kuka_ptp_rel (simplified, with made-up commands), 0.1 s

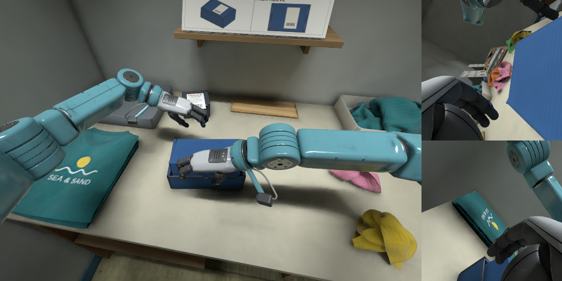R joints 82 37 -90 121 61 -35 7, 405 30 922, 16 27 -95, 12 95 29, 65, tips 15 7 124, 21 87 125, 4 87 125. L joints 81 21 -74 48 132 -67 -101, 611 54 927, 20 -44 -88, 29 88 -37, 53, tips 16 -12 125, 21 -79 125, 4 -80 125. Torso joints 273. Base. Head 0 47. Camera 161 0 1328, 68 0 -73, 0 -100 0

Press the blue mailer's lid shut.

R: PTP_REL {A1 3.50, A2 -1.77, A3 -0.27, A4 -2.13, A5 6.13, A6 -3.45, A7 -3.31}
R: GRIP(65.3)
L: PTP_REL {A1 -1.03, A2 1.22, A3 0.95, A4 1.70, A5 0.26, A6 3.05, A7 1.90}
L: GRIP(35.7)
L: SET_thumb({thumb_x 0.0, thumb_y -3.0, thumb_z 0.0})
L: SET_index({index_x 0.0, index_y -2.4, index_z 0.1})
L: SET_middle({middle_x 0.0, middle_y 1.0, middle_z 0.0})
